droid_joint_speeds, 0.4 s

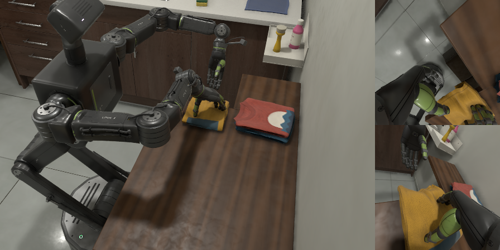R joints 96 -2 -97 90 66 -59 55, 438 187 26, 1 -1 -100, 70 71 0, 92, tips 15 -7 124, 21 96 127, 4 103 126, -13 105 121, -28 103 103. L joints 80 78 -84 79 121 -86 90, 435 392 22, 0 -94 -34, 1 -34 94, 80, tips 15 1 125, 21 -94 126, 4 -94 125, -12 -95 121, -27 -93 108. Torso joints 327. Base. Camera 627 -826 933, -19 69 -70, 96 26 1

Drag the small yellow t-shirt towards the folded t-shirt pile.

[-0.08, 0.02, 0.14, 0.00, -0.04, -0.12, -0.08, 0.04, -0.002, -0.010, 0.001, 0.000, 0.000, -0.001, 0.000, 0.003, 0.000, 0.000, 0.000, 0.000, 0.000, 0.000, 0.000, 0.00, 0.00, 0.00, 0.00, 0.00, 0.00, 0.00, 0.16, 0.000, 0.000, 0.000, 0.000, 0.000, 0.000, 0.000, 0.000, 0.000, 0.000, 0.000, 0.000, 0.000, 0.000, 0.000, -0.002, 0.000, 0.000, 0.000]
